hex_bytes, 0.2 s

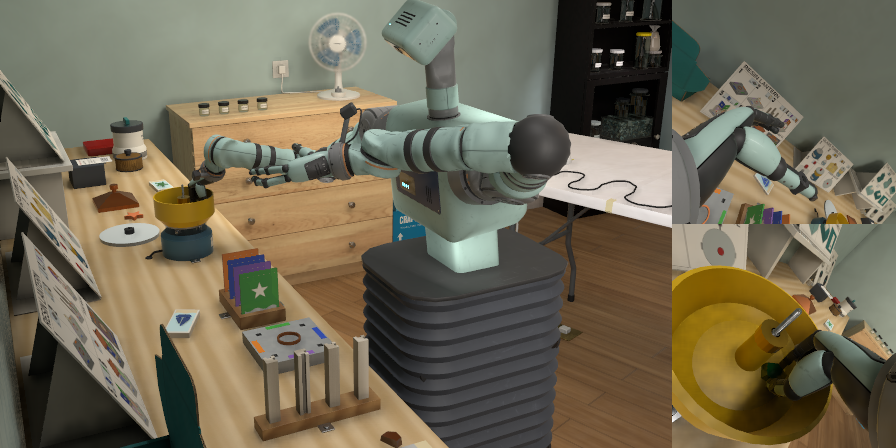R -380 675 1993, -5 100 -5, -66 0 75, 10, tips 14 24 104, 13 54 105, 5 38 54. L -114 369 1358, -64 5 76, 71 -33 62, 81, tips 13 10 103, 18 -89 104, 3 -89 105. Base. Camera 783, -1 34 94, 100 2 0

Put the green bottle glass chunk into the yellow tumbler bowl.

7FD8028047FA80281AEB68007A58197F385981B800800800800800800800800800000800800800800800800800800800800800800
